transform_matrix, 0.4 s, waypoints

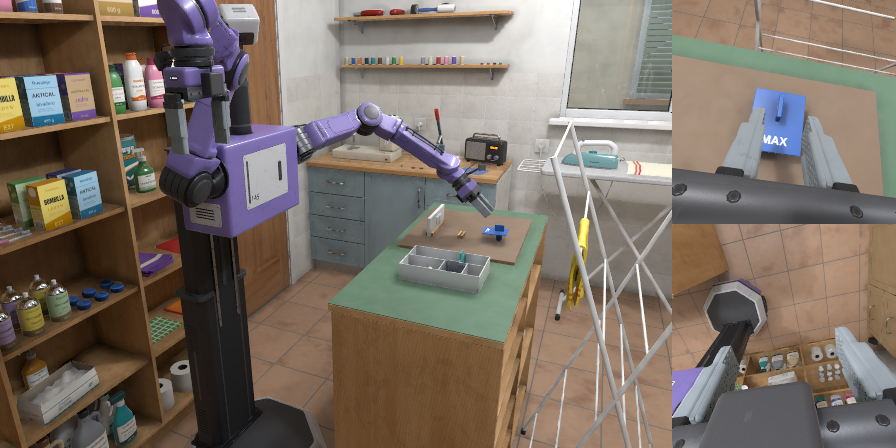R 340 -467 534, 0 0 -100, 0 -100 0, 94. L 610 630 119, 72 2 -70, 2 -100 0, 36. Base. Camera 956 -1131 690, -45 83 -33, 88 47 -2
right matrix: 1.000 0.000 0.001 0.340 0.000 -1.000 -0.001 -0.467 0.001 0.001 -1.000 0.534; gripper: 0.094
left matrix: 0.698 0.021 0.716 0.610 0.015 -1.000 0.016 0.630 0.716 -0.001 -0.698 0.119; gripper: 0.036
base: 0.000 0.000 0.000

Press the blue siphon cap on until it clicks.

right matrix: 1.000 0.000 0.000 0.340 0.000 -1.000 -0.001 -0.467 0.000 0.001 -1.000 0.534
left matrix: 0.696 0.024 0.717 0.615 0.015 -1.000 0.020 0.634 0.718 -0.003 -0.696 0.114
